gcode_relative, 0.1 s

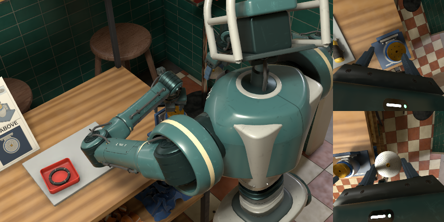R 448 -300 189, 28 2 -96, 8 -100 0, 68. L 439 -63 162, 37 -23 -90, -58 -82 -3, 76. Base. Camera -403 612 1172, 57 -45 -69, -66 -75 -5

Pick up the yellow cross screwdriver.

T1 G91 G1 X-0.1 Y6.5 Z-0.1 A0.1 B0.0 C0.5 S58.4
T2 G91 G1 X2.1 Y11.4 Z0.7 A-1.1 B-3.1 C2.2 S76.4
